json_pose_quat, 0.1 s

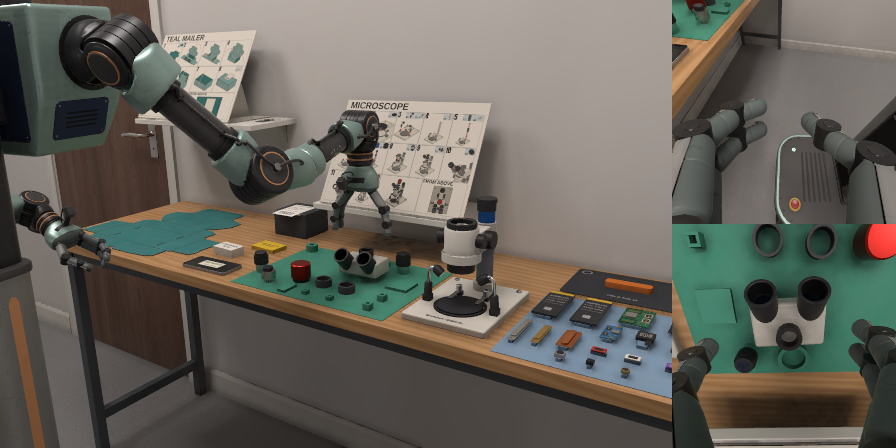R 544 -439 127, 0 0 -100, 9 100 0, 118, tips 0 -68 145, 12 67 147, -12 67 147. L 218 93 66, 0 -88 -47, -100 0 0, 30, tips 0 24 145, 12 -23 146, -12 -23 146. Base. Camera -714 -1093 532, 83 48 -27, 49 -87 -3
{"right": {"position": [0.544, -0.439, 0.127], "rotation": [0.001, 0.043, 0.999, -0.001], "gripper": 0.118, "thumb": [0.000, -0.068, 0.145], "index": [0.012, 0.067, 0.147], "middle": [-0.012, 0.067, 0.147]}, "left": {"position": [0.218, 0.093, 0.066], "rotation": [0.365, 0.604, -0.607, 0.365], "gripper": 0.030, "thumb": [0.000, 0.024, 0.145], "index": [0.012, -0.023, 0.146], "middle": [-0.012, -0.023, 0.146]}, "base": [0.000, 0.000, 0.000]}

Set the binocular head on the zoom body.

{"right": {"position": [0.547, -0.433, 0.115], "rotation": [0.002, 0.043, 0.999, 0.000], "index": [0.012, 0.067, 0.146], "middle": [-0.012, 0.067, 0.146]}, "left": {"position": [0.218, 0.092, 0.066], "index": [0.012, -0.023, 0.147], "middle": [-0.012, -0.023, 0.147]}}
